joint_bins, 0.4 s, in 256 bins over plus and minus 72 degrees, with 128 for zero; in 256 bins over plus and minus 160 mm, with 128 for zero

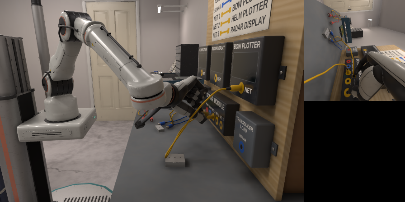R joints 49 44 79 -73 -103 40, 664 -318 969, 80 15 -58, 8 93 35, 1, tips 25 50 154, 26 82 156, 9 64 88, -14 62 79, -31 60 72. Torso joints 456. Base. Camera 448 -959 1175, 5 97 -23, 100 -5 -1

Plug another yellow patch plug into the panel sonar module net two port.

125 136 123 130 126 125 0 128 128 128 128 128 128 128 128 129 128 128 128 128 128 128 128 128 128 128
